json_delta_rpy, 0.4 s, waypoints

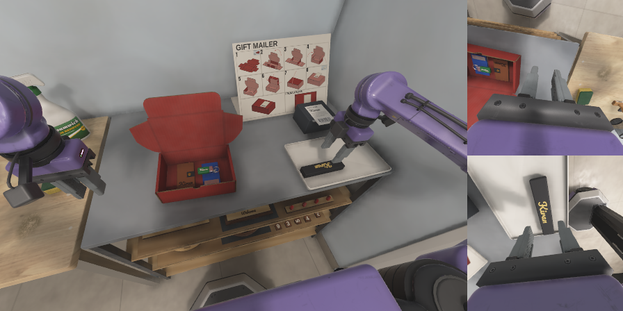R 423 -395 104, 0 11 -99, -100 -4 0, 50. L 377 239 197, 0 0 -100, 0 100 0, 29. Base. Head -12 51. Camera 124 -17 548, 61 -13 -78, -21 -98 0

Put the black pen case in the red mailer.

{"right": {"position": {"x": 0.5, "y": 3.3, "z": -85.4}, "rotation": {"roll": -0.5, "pitch": 0.3, "yaw": -0.5}}, "left": {"position": {"x": 0.5, "y": 0.9, "z": -0.5}}, "head": {"pan": 0.2, "tilt": 0.0}}
